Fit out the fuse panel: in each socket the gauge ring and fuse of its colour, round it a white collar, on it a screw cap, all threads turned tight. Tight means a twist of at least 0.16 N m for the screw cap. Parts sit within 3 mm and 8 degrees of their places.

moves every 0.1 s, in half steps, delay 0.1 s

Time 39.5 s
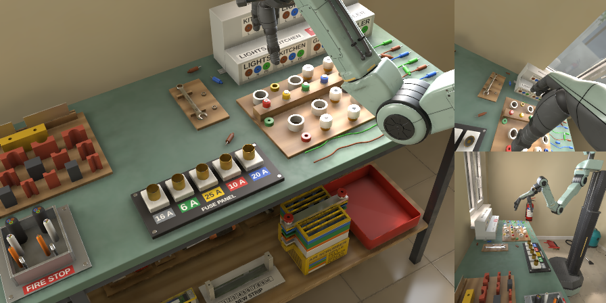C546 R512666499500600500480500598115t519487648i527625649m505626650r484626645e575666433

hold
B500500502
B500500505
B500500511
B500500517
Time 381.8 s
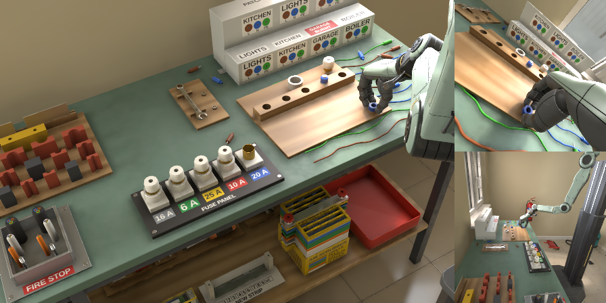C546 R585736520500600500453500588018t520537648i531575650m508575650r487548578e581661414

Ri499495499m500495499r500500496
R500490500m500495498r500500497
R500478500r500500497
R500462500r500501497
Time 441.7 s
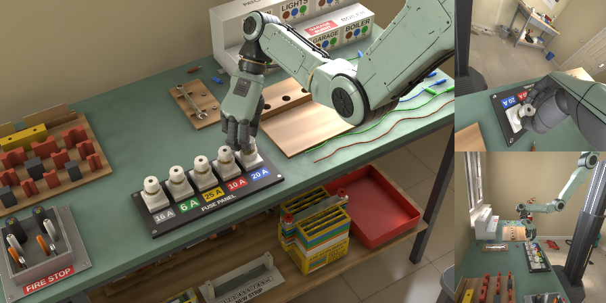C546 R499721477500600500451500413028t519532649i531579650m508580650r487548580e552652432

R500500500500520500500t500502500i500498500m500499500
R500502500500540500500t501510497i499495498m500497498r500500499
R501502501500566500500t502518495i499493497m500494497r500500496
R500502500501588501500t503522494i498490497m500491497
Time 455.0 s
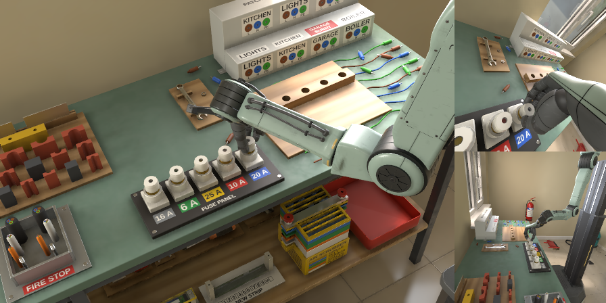C546 R499722476500600500548500588024t517534648i531577650m508578649r487549577e560662402

R500500500499574499500t505517495i498491497m500492496r500500497
R501500499499558499500t510519494i498490497m500489495r500500497
R503498497499538499500t514522494i498490497m499486495r500501497
R504498496t517525493i497489497m499484494r500501497
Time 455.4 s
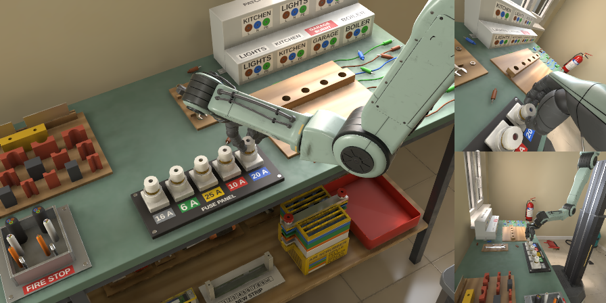C546 R498723477500600501580500559022t509536647i532574649m508580649r487549573e549659409

Rt518525492r500501497
Rt519525492r500501497
R504500496499504501500t520525492r500501497
hold
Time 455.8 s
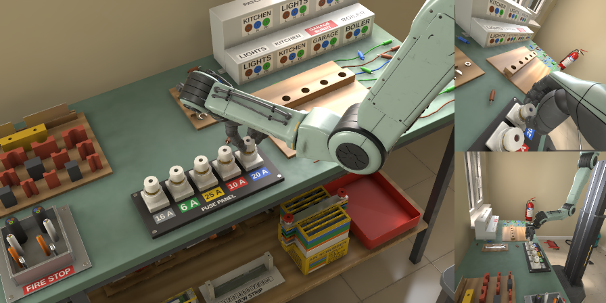C546 R498723477500600500581500558022t510536647i532575649m509580649r487550569e548659409

Rt522525492i496489496m498483494r500501499
hold
Rt523526491i496488496
Rt512513497i498494498m500492497
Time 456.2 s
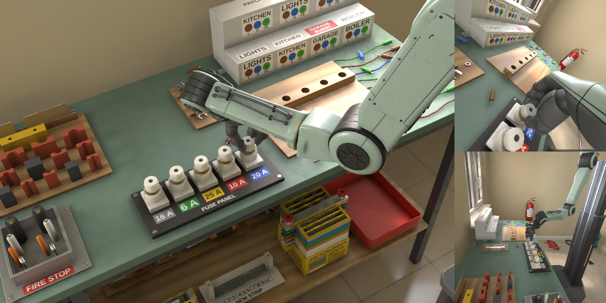C546 R498723477500600500581500559022t511536647i532575649m507579649r487551568e548659409

Rt499500500i500499500m501501500
R504500496499504499500t499500500i500501500
Rt500499500m501501500
R503496497i499500500
R501490499t500499500i499500500m500502500
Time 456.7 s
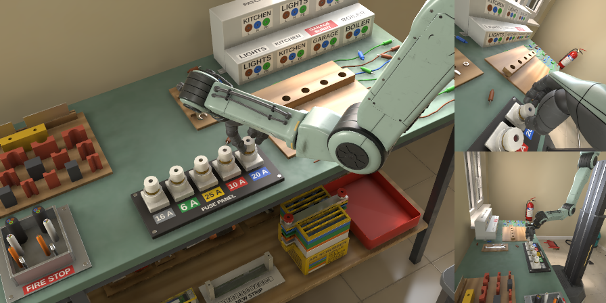C546 R498722476500600500582500557026t510534647i533578650m508581650r487551568e548658409

R500472500t501495500i499504500m500505500r500499501
R501446501500498500500t505492501i499508499m500506500r500498505
R504428504500492500500t507494501i499508500r500497508
R509420508500484500500t506497501i499504500m500501500r500498508
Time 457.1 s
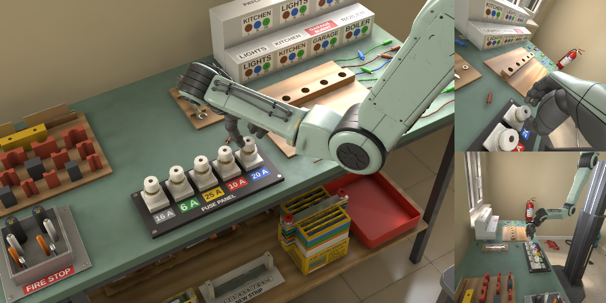C546 R499714477500600500581500558038t513528648i532584649m508586650r487550571e549659409

R515418516500472500500t504499501r500499506
R521422525500460500500r500500504
R526438530500448500500t502500500
R531462532500440500500
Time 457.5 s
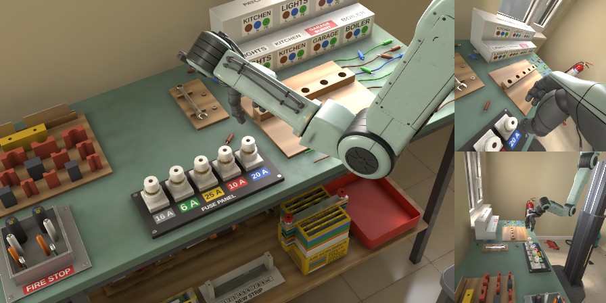C546 R502697481500600500565500576041t518526649i531586650m508586650r487548579e555661406

R532482533500438500500
R534494534501438499500
R531498534503438500500
R529500533501440501500
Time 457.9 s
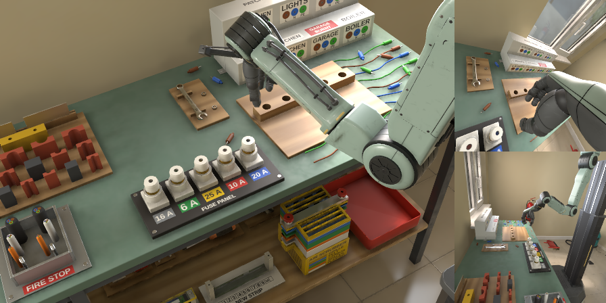C546 R509693488501600499523501597041t519526649i531586650m508586650r487548579e566663401

R528500529501446501500
R523500525501456501500
R516500518501470501500
R509500511503484500500
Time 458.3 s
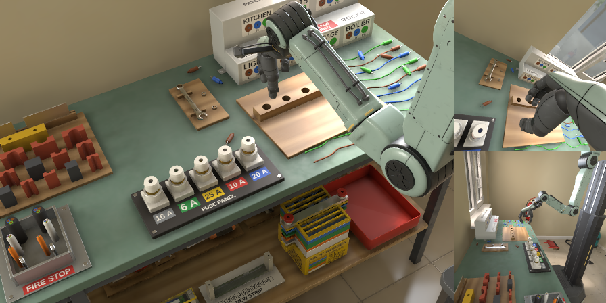C546 R514693494500600499486501599041t519526649i531586650m508586650r487548579e570663399

R504500504503492500500
hold
hold
hold
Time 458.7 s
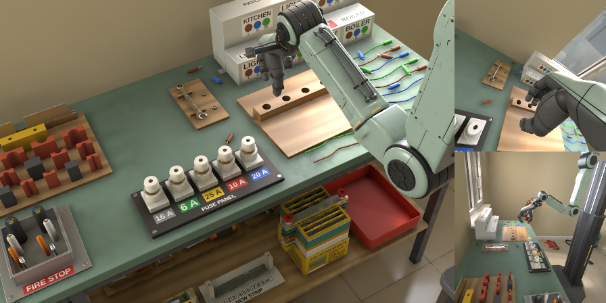C546 R515693495500600500480500598041t519526649i531586650m508586650r487548579e571663398

hold
hold
hold
hold
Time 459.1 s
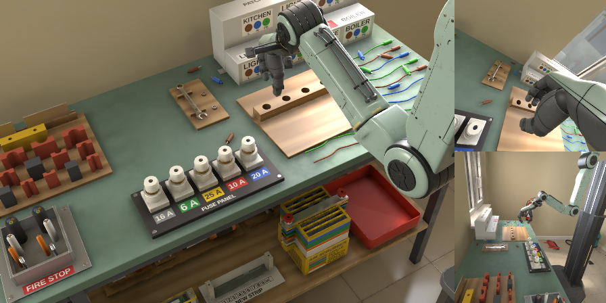C546 R515693495500600500481500598041t519526649i531586650m508586650r487548579e571663398

hold
hold
hold
hold
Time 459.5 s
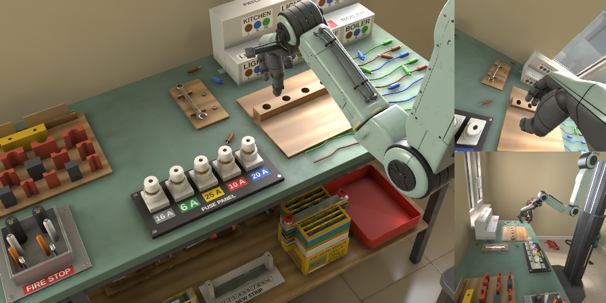C546 R515693495500600500481500598041t519526649i531586650m508586650r487548579e571663398

done
